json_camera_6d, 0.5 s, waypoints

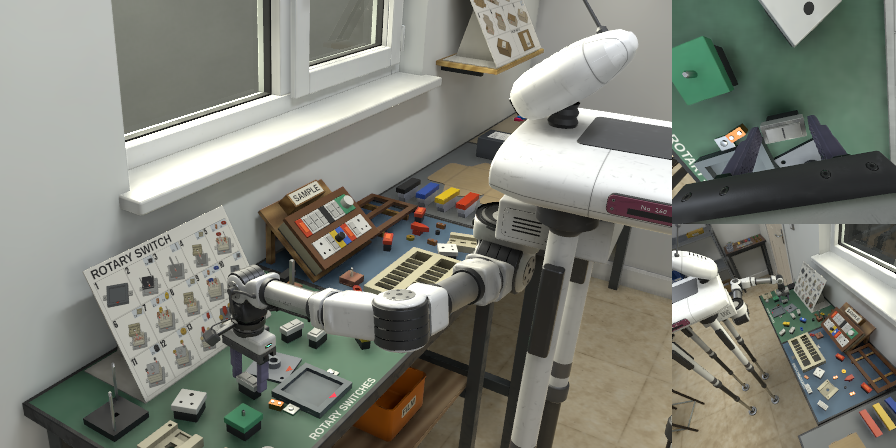R -180 321 1514, -3 91 42, -76 -29 58, 63. Base. Camera 971, 3 -91 -42
{"arm": {"position": [-0.180, 0.321, 1.514], "rotation": [-0.646, 0.299, -0.703, -0.763, -0.293, 0.576], "gripper": 0.063}, "base": [0.000, 0.000, 0.000]}

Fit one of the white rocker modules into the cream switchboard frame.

{"arm": {"position": [-0.180, 0.316, 1.511], "rotation": [-0.646, 0.298, -0.703, -0.763, -0.293, 0.576], "gripper": 0.044}, "base": [0.000, 0.000, 0.000]}
